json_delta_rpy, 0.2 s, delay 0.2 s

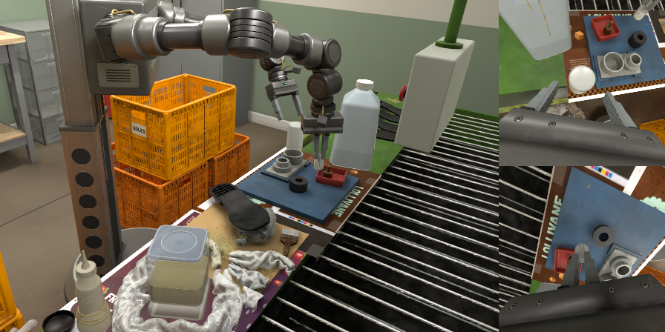R 631 -356 932, 6 -1 -100, -100 5 -7, 11. L 602 -48 940, 30 -49 -82, -85 -52 0, 85. Base. Camera 292 -1412 1438, 11 88 -46, 99 -10 5

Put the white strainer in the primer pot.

{"right": {"position": {"x": -30.7, "y": 32.6, "z": -1.8}, "rotation": {"roll": 0.0, "pitch": -1.7, "yaw": 0.0}, "grip": 0.00}}
